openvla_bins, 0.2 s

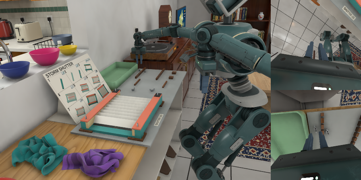R 32 -223 1883, 5 92 39, 98 3 -20, 21. L 264 -5 909, 5 92 39, -1 -39 92, 18. Base. Camera 616, -5 -92 -39

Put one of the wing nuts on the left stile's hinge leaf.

128 130 129 128 128 128 48 128 128 128 128 128 128 41 128 128 128
